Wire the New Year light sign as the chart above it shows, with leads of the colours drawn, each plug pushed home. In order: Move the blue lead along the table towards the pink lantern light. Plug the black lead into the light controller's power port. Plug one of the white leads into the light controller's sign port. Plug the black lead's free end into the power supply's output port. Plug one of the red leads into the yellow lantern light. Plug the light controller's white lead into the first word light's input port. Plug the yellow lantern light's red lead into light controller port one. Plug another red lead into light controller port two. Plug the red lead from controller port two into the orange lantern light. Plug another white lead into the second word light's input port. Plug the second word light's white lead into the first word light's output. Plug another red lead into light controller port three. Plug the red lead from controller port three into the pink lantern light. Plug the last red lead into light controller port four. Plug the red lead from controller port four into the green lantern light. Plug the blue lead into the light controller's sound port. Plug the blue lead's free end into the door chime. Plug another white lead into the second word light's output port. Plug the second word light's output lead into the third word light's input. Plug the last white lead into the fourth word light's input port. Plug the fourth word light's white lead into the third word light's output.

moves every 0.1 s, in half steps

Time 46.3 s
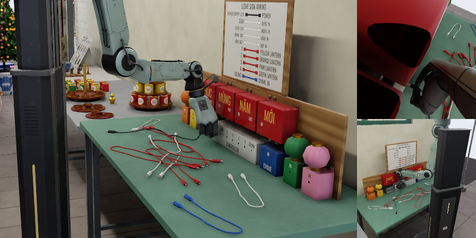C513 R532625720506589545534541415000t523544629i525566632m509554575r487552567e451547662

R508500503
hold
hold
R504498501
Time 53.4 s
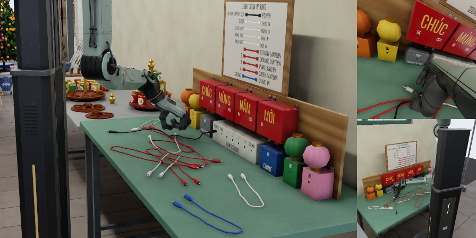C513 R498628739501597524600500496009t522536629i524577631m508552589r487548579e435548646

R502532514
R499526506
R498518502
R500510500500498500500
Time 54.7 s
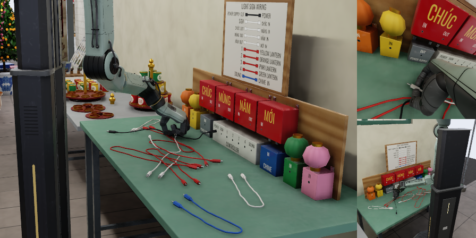C513 R498633741501597524600500496001t522540629i525568631m508552589r487548579e437548649

Rt500504500i501494500
Rt500504499
Rt500501499i500498499
Rt501508495i502492494m500500499r500501498
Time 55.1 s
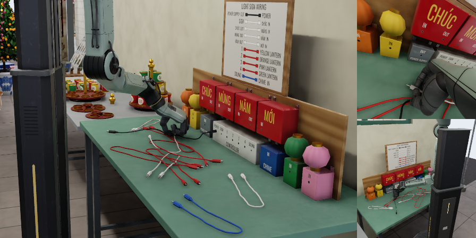C513 R498633741501597524600500496000t522542629i525565632m508552589r487548579e437548649

Rt502516491i503485489m500500496r500500496
Rt502522487i504480485
Rm500500496r500500497
Ri504479485m500500496r500500497
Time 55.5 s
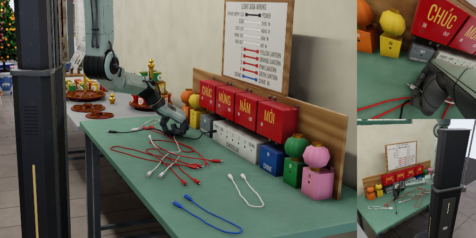C513 R498633741501597524600500496000t523542629i525565631m508552585r487548575e437548649

Rm500500496r500500497
R500498498m500500496r500501497
R502480498t503522487m500500496r500501497
R505458493500504502500
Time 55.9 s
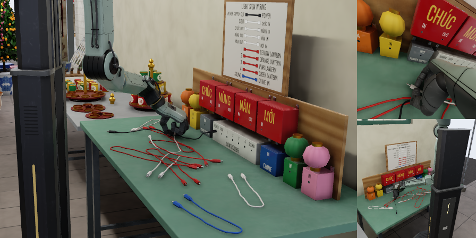C513 R498632740501597524600500496000t523542629i525564631m508552580r487549571e436548648

R513444478501516506500m500501497r500501497
R523442462501530510500
R529458451502538514500
R533476447502542516500m500501499r500502498
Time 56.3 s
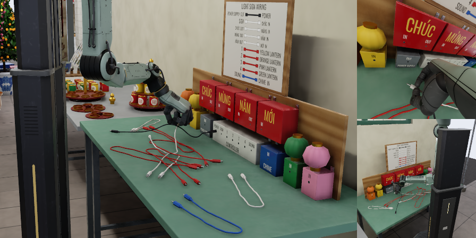C513 R503620733499597526597507477000t523543629i525565632m508553577r487550569e435548645

R533488449504546516500
R531494451504546516500
R531498451506544515500
R531500451506544513500
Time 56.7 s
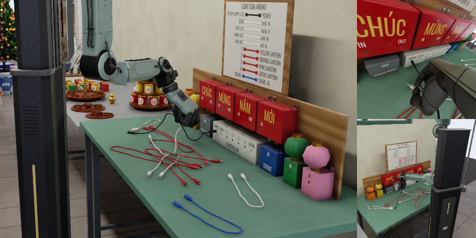C513 R509619722497595531582520447000t523543629i525565632m508554576r487552567e435548647

R529500451508546513500
R529500451510546513500
R533500449510544511500
R539502450509544509500
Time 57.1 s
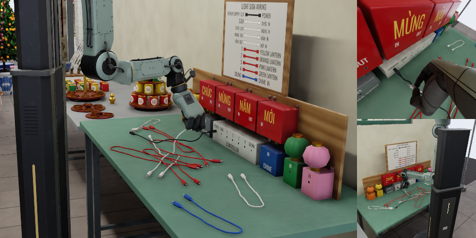C513 R516619711500592539557532425000t523543629i525565632m508554576r487552567e436548648

R551512464511542508500
R560524481511536506500
R554524496505522503500
R541520504
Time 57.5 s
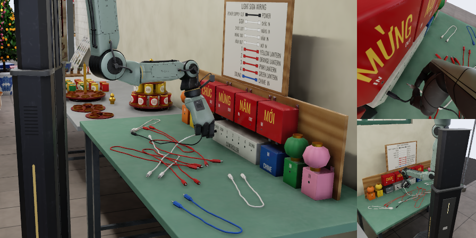C513 R528622707506589546535541416000t523543629i525565632m508554576r487552567e442548653

R521510505
hold
hold
hold
